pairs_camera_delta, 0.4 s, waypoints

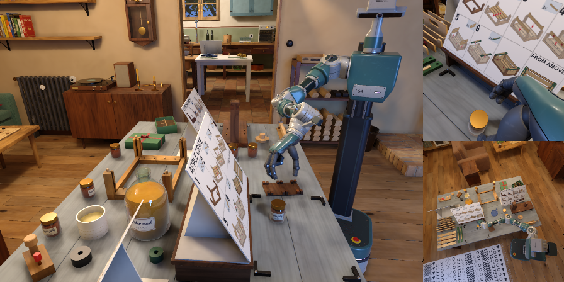R 247 112 956, 9 100 2, -98 9 -20, 61, tips 15 9 124, 24 84 125, 6 85 125, -10 40 66, -21 40 59. Base. Camera 656, -1 -92 -40

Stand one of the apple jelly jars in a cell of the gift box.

position x=-19 y=+53 z=-9 rotation rx=-1.3 ry=+9.0 rz=+3.4 thumb thumb_x=+0 thumb_y=+0 thumb_z=+0 index index_x=+0 index_y=+0 index_z=+0 middle middle_x=+0 middle_y=+0 middle_z=+0 ring ring_x=+0 ring_y=+0 ring_z=+0 little little_x=+0 little_y=+0 little_z=-1 | base forward=+0 left=+0 turn_left=+0.0
